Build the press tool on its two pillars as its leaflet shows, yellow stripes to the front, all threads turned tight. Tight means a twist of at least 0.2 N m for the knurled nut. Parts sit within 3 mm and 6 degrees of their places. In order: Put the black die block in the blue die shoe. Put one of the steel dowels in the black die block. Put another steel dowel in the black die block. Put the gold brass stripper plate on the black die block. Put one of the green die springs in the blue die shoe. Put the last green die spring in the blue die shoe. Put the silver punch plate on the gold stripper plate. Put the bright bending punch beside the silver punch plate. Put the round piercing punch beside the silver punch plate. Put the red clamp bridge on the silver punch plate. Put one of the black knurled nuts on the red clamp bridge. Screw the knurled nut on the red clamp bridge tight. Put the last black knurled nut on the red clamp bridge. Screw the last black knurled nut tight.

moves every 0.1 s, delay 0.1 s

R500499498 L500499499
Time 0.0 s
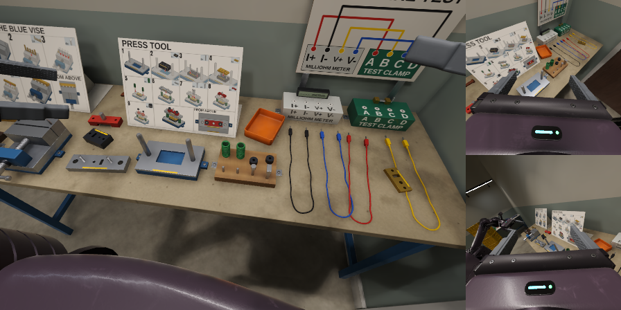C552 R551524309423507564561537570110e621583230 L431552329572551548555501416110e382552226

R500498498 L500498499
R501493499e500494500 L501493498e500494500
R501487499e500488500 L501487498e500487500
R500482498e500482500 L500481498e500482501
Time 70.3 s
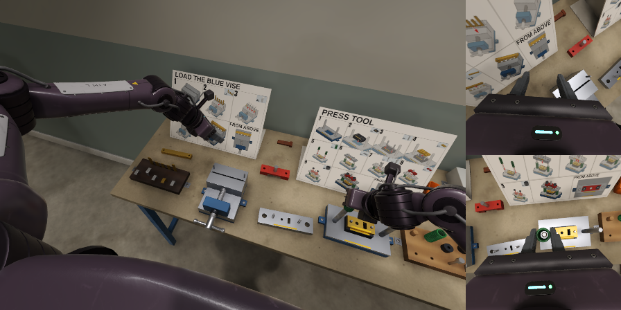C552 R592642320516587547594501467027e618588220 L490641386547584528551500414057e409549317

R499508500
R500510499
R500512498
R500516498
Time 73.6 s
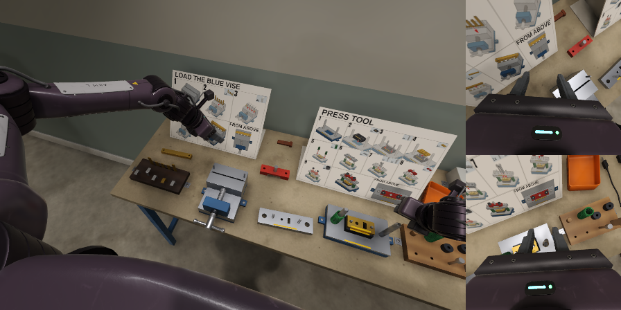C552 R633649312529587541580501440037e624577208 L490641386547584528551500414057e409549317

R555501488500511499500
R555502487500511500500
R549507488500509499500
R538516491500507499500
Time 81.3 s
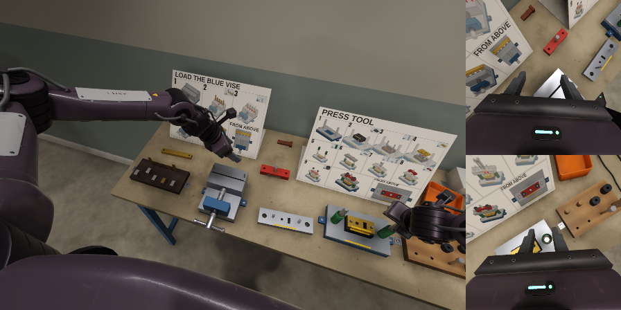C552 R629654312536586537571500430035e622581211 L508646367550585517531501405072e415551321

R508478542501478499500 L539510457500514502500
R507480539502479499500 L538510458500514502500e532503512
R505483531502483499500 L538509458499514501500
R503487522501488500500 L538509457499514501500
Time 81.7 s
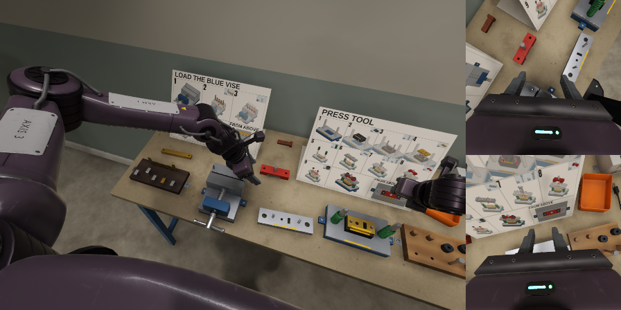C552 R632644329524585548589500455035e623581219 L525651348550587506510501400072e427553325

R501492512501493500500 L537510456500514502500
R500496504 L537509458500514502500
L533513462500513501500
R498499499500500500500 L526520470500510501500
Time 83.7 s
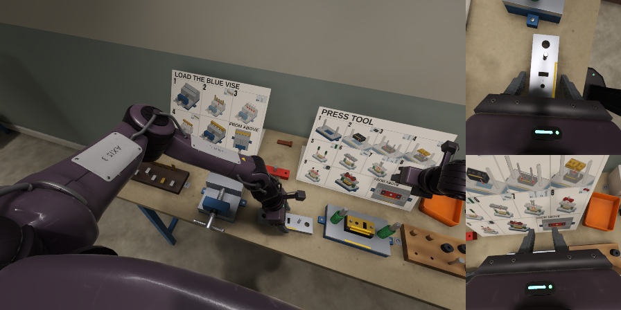C552 R633641336518584551594500467035e622580224 L551683320545589489477500403072e460574323

hold
hold
L499499499
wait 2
L498499500
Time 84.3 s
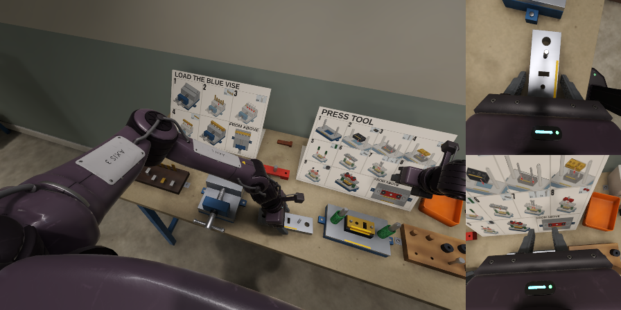C552 R633641336518584551594500467035e622580224 L551685320545588489477500403072e460575323

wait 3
L499499499500500500460
L499499499500500500460
L499499500500500500460
hold
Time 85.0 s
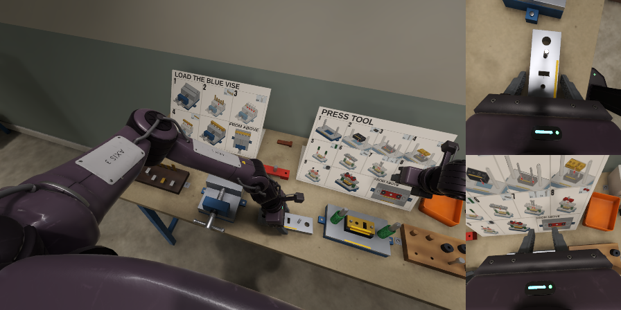C552 R633641336518584551594500467035e622580224 L550685320545589489477500403072e460575323

L499499499500500500460
L499499500500500500490
L499493499500500500490
L501483497500500500490
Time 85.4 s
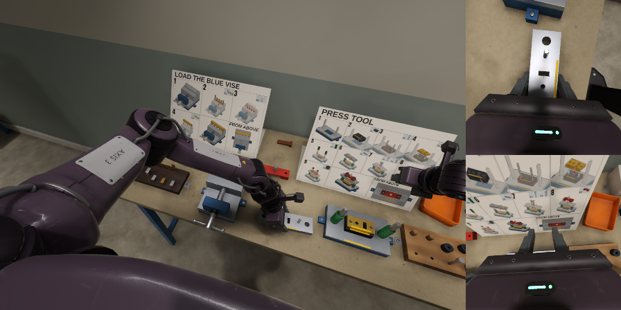C552 R633641336518584551594500467035e622580224 L550685320545589489477500403056e460575323

L509473489500502499500
L521467475500504498500
L526467464500505498500
L530472460500506499500
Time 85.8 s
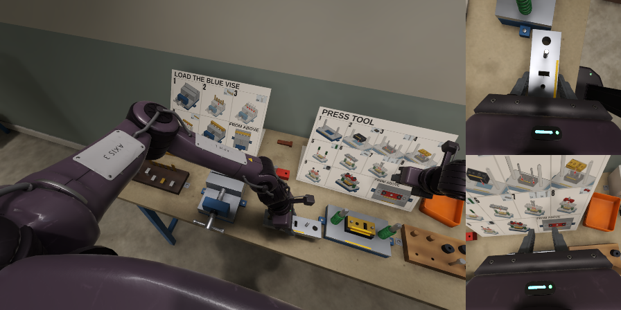C552 R633641336518584551594500467035e622580223 L555676312544589487474499403056e462571323

L526480466500505499500
L519487475500504499500
L509490487
hold
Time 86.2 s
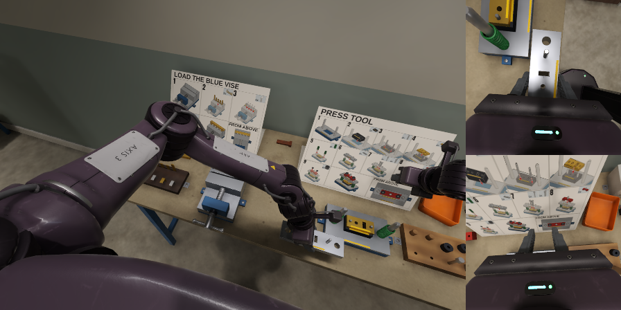C552 R633641336518584551594500467035e621580224 L565671300543589485467500406056e470570322

L497494499
hold
hold
hold
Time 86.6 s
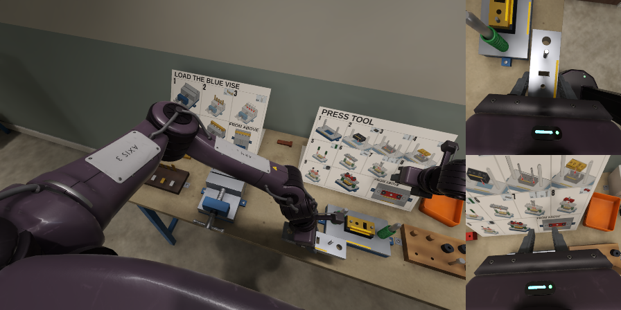C552 R633641336518584551594500467035e622580224 L566670299543589485467500406056e472570321

hold
L499495499
hold
hold
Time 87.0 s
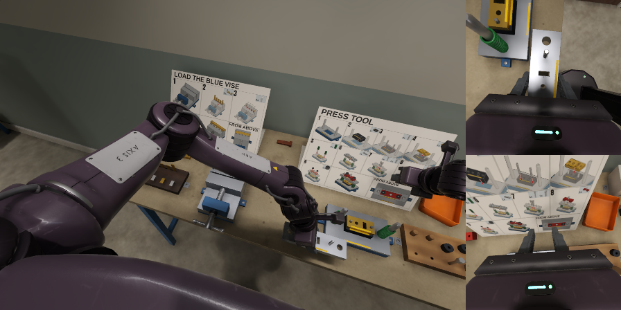C552 R633641336518584551594500467035e622580224 L566670299543589485467500406056e472570321

hold
L498495499500500499500 B500497500
B500488500
B500477500
B499466500
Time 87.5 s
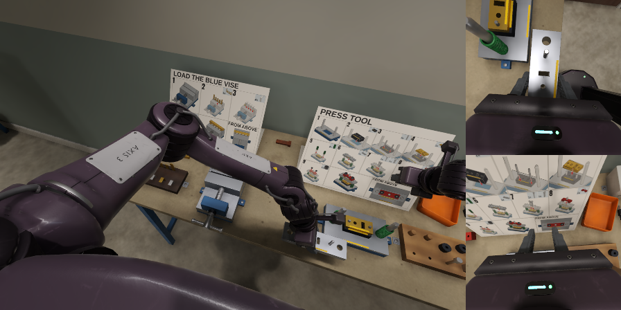C552 R634641336518584551594500467035e623580223 L567670299544589485467500405056e473570321

B499458500
B499454500
L500495498500500499500 B500454499
R497498499 B500459499
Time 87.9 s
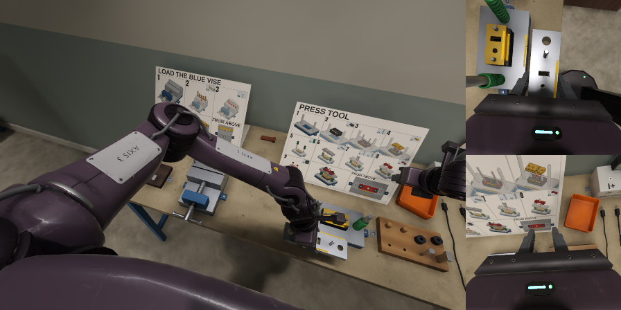C552 R633641336518584551594501467035e619580225 L566670299543589485467500406056e469570322

B500466500
B499476501
B499488501
L495494500
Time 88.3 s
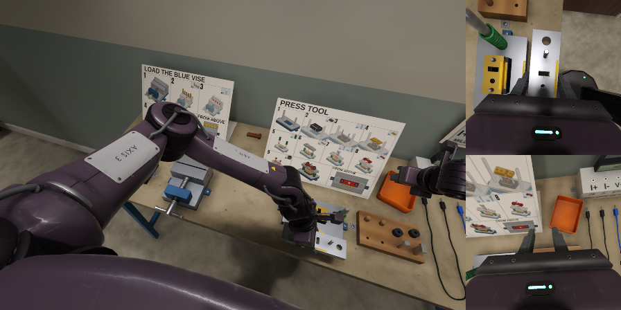C552 R632641336517584551594501467035e619580225 L565671299544589485467500405056e468570322

hold
hold
hold
hold
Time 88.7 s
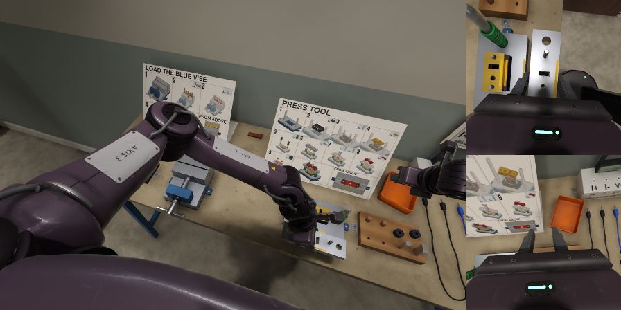C552 R633641336518584551594500467035e623580224 L566670299544588485467500405056e472570321

hold
hold
hold
hold
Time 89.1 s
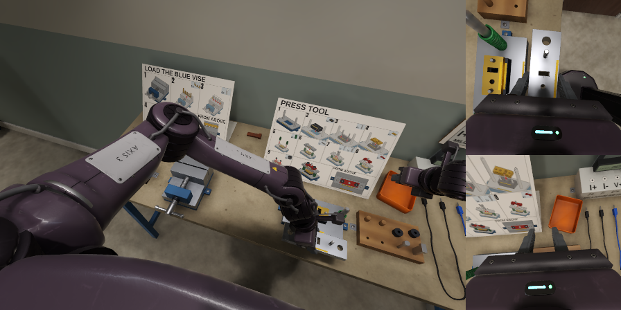C552 R633641336518584551594500467035e621580224 L566670299544589485467500406056e471570322

L497493501
L500486505
L503476511
L506464520
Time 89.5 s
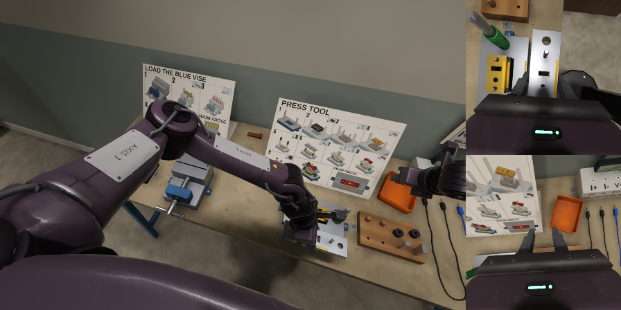C552 R633641336518584551594500467035e622580224 L567668300544589485467500406056e471569322

L508457527
L510454533
L510456535
L510467534
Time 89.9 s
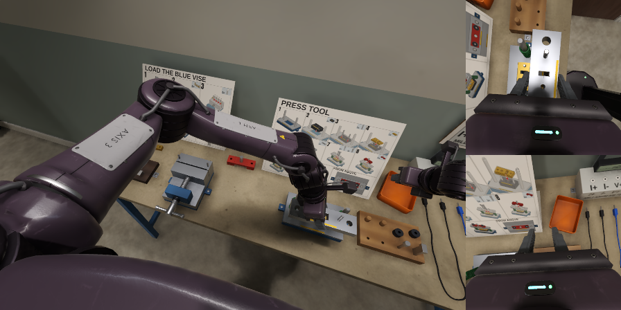C552 R633641336518584551594500467035e622580224 L571651313544589484467500406056e471560324

L509483530
L504500518
L500509506
R498498498 L497506499500500500500
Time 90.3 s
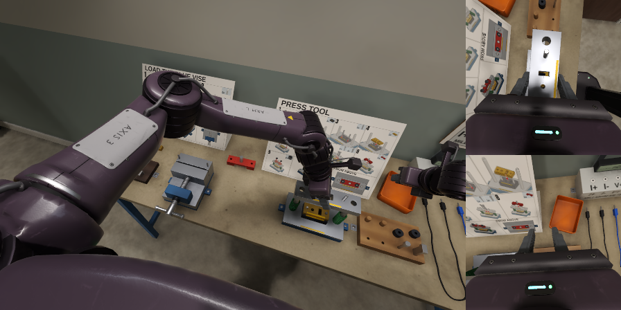C552 R633641336518584551594500467035e621580223 L575648324544589484467500406056e475556324

L497497499
hold
hold
hold
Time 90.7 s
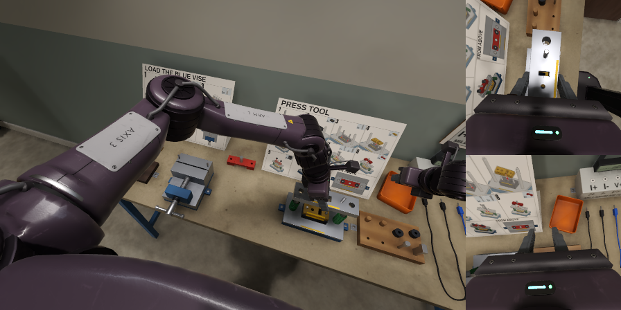C552 R633641336518584551594500467035e622580223 L575650324543589485467500406056e476558323

hold
hold
L497494499
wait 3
L498495499
L498496499
L498497498
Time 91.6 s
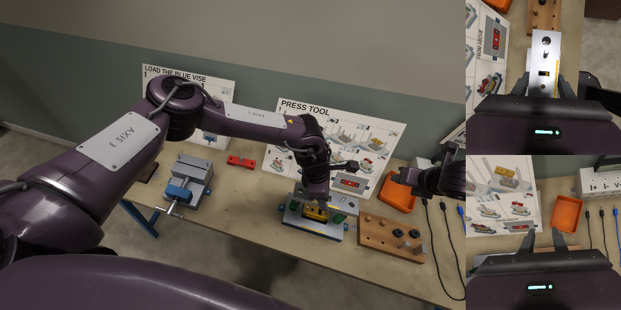C552 R633641336518584551594500467035e622580223 L575650324543589485467500406056e476557323

L498497498
L498498498
L498499499
L498499499
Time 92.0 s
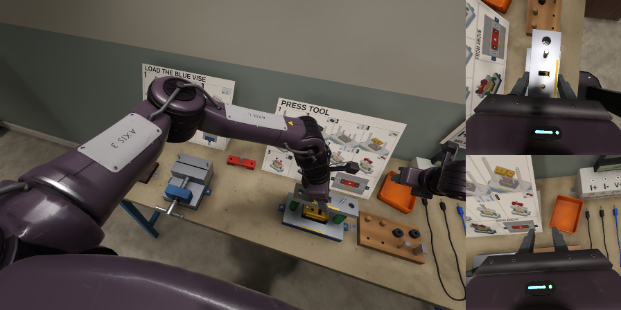C552 R633641336518584551594500467035e622580223 L575652324543589485467500406056e476558323

L497499499
L497499499
L497499499
L497499499
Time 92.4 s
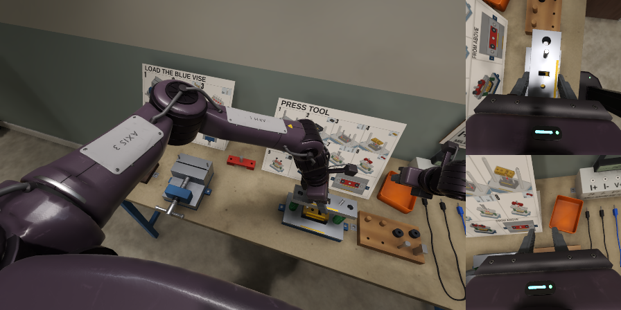C552 R633641336518584551594500467035e621580223 L575654324543589485467500406056e477560322

L497499499
L498499499
L498500499
L497500499
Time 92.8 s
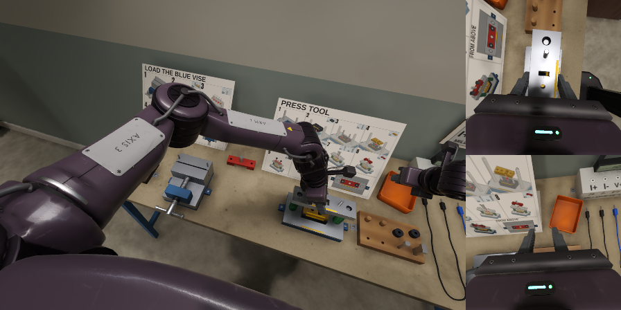C552 R633641336518584551594500467035e621580223 L575656324543589485467500406056e477561322

L497499499
L497499499
L497499499
L497499499
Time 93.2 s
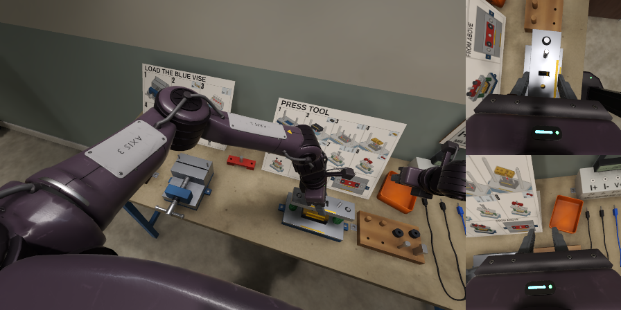C552 R633641336518584551594500467035e621580223 L575658324543589484467500406056e478562321

L498499499
L498500499
L497499499
L497499499
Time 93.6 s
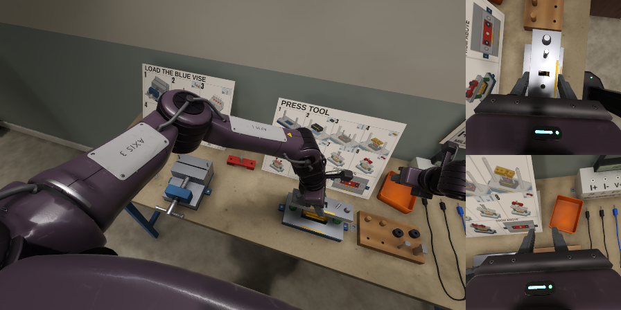C552 R633641336518584551594500467035e621580223 L575661324543589485467500406056e478563321

L498499499
L497498499
hold
hold
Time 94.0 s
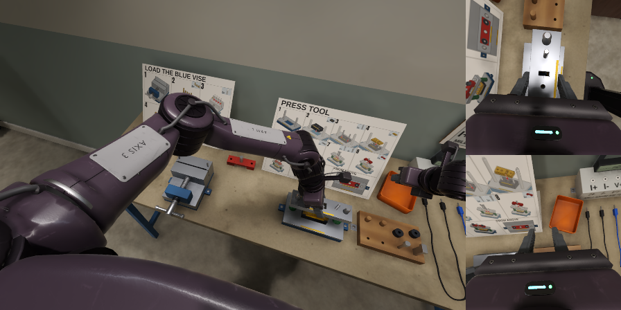C552 R633641336518584551594500467035e621580223 L575662324543589485467500406056e479564320

L498499499500500500510
L498499499500500500507
hold
hold
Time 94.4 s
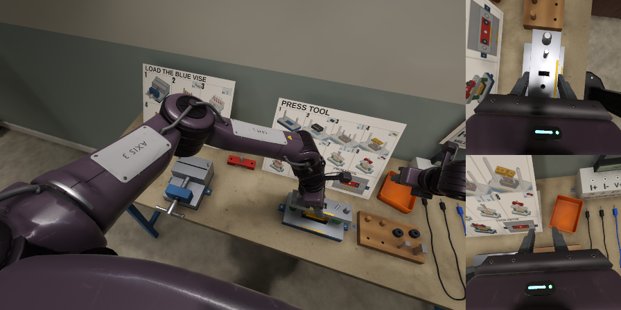C552 R633641336518584551594500467035e622580224 L576662324544589485467500406062e480565320

L497501499
hold
L498495499
L498484499
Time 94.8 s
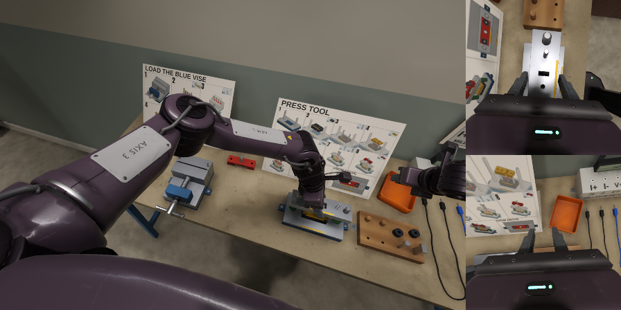C552 R633641336518584551594500467035e622580224 L576662324543589485467500406063e480565320

L495475501500499500500
L490470505500497500500
L480473512500495499500
L467482522500491499500
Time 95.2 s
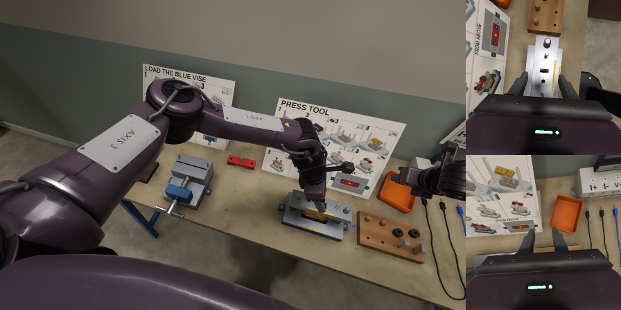C552 R633641336518584551594500467035e622580224 L573651326544589486470500405063e475559324

L456491529500488499500
L454493531500487498500
L454494531500487498500
L454495531500487498500
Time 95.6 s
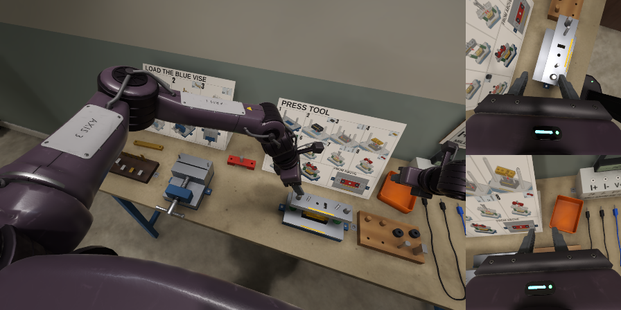C552 R633641336518584551594500467035e622580224 L555647339548588495488501401063e456556328

L454495530500487499500
L454495530500487499500
L454495531500487498500
L453495532500487498500
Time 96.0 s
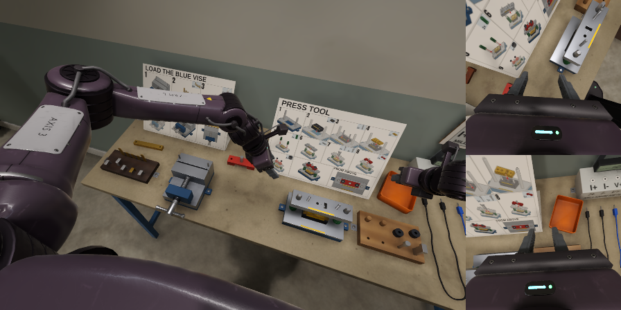C552 R634641336518584551594500467035e622580224 L535645354550587505509501400063e437555328

L452495532500487499500
L453495531500487499500
L454495531500487499500
L453495531500487498500e479495491
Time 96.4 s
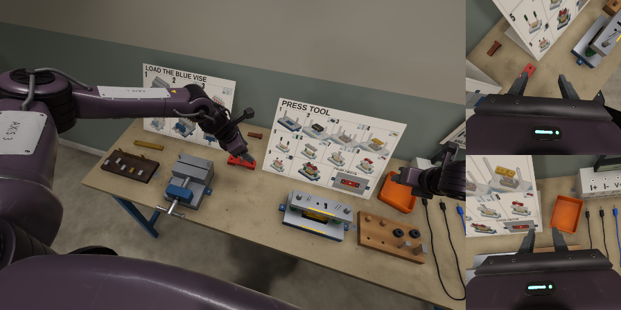C552 R634641336518584551594500467035e623580224 L515643368550585515529500404063e422554323

L454495530501487498500
L457495528501488499500
L465496523500490499500
L475496517500493499500
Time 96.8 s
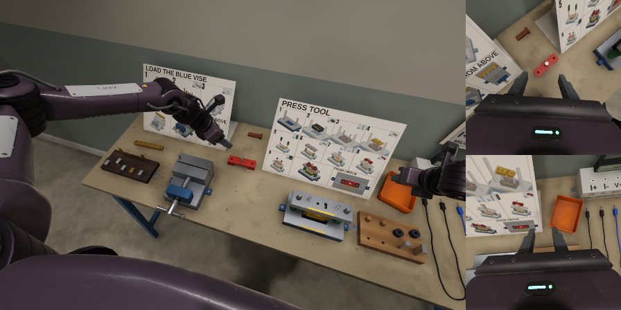C552 R634641336518584551594500467035e623580224 L496642382548584525546500411063e412552318

L485497510500496500500
hold
hold
hold
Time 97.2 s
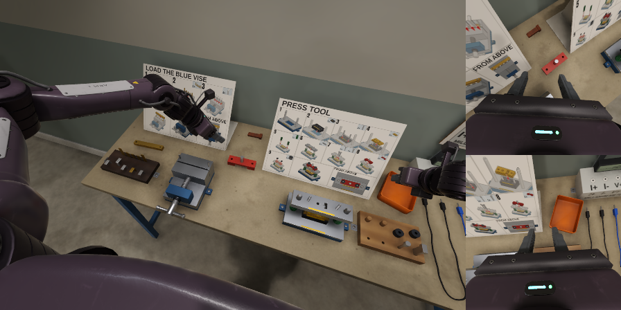C552 R634641336518584551594500467035e623580224 L490641386547584527551499414063e409552317

hold
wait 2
L500500499
hold
L500499498
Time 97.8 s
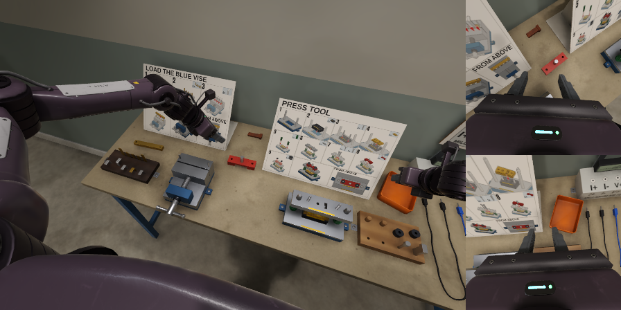C552 R634641336518584551594500467035e623580224 L491641386547584527551499414063e409552317

hold
B500499500
B500493500
B500481500
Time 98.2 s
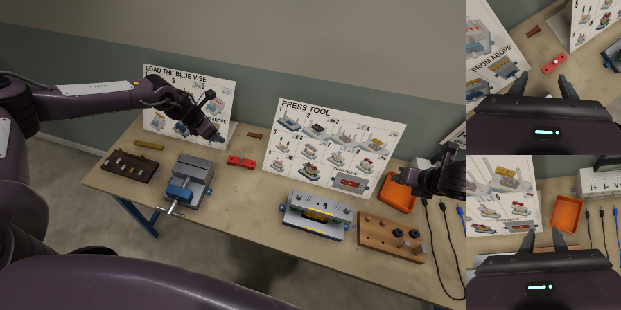C552 R634641336518584551594500467035e623580224 L491641386547584527551499414063e409552317

B500468500
L506498497 B500458500
B501451500
B501448500
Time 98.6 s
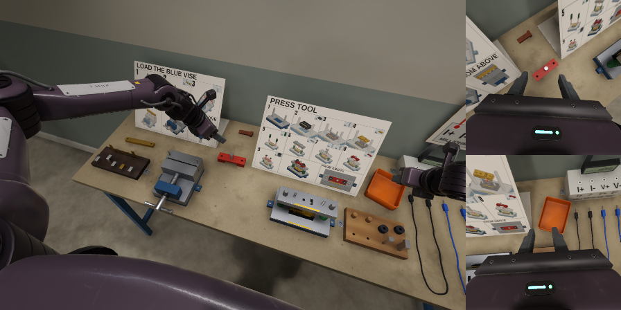C552 R635641336518584551594500467035e621580224 L492641385547584527551499414063e408552318

B500449500
B500454500
B500462500
B500473500
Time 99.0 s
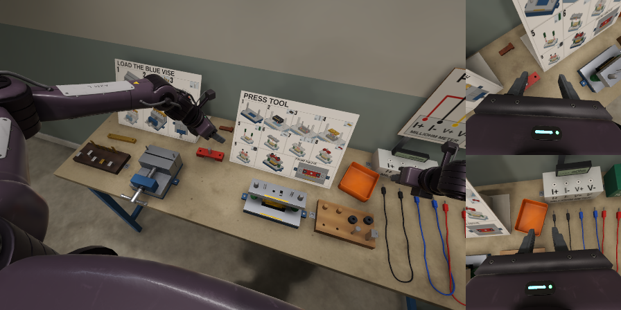C552 R633641336518584551594501467035e619580225 L490641386546584527551500414063e406552318

B500486500
hold
hold
hold
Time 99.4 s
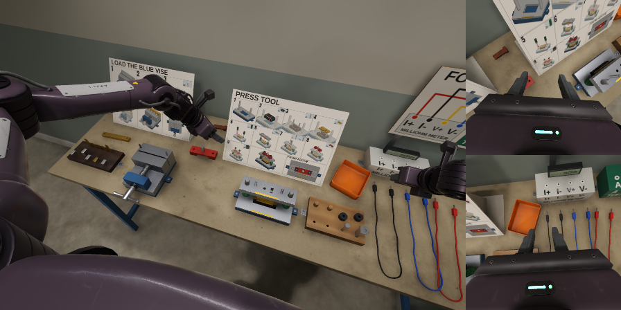C552 R633641337518584551594500467035e621581225 L490641386547584527551500414063e408552317

hold
hold
hold
hold
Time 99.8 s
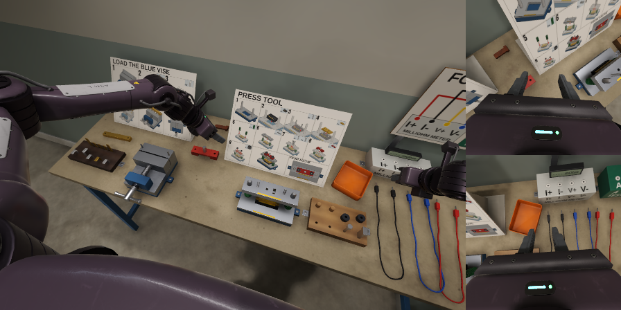C552 R634641336518584551594500467035e623580224 L491641386547584527551499414063e409552317

hold
hold
R492501493500500500490
R486505484
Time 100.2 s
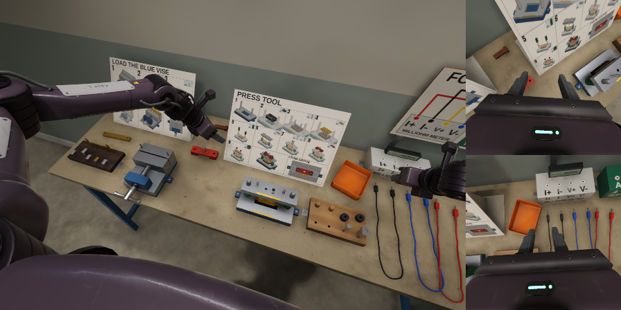C552 R633641336518584551594500467035e623580224 L491641386547584527551499414063e409552317

R481508476499500500500
R475510470
R471513466498500500500
R469514464
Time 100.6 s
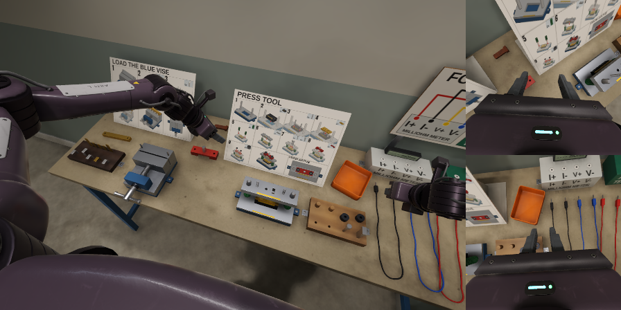C552 R624646325518585550594500467025e624579216 L491641386547584527551499414063e409552317

R468515464498500501500
R470517467
R478521475499500500500
R486525484499500500500
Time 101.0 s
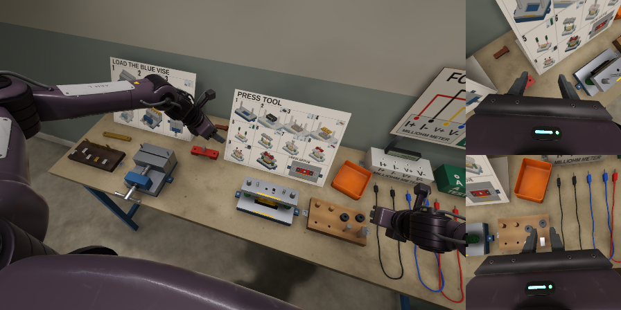C552 R610653311517586548594500467025e625575207 L491641386547584527551499414063e410552317

R494522492
R498517497
R499509499
R499502499
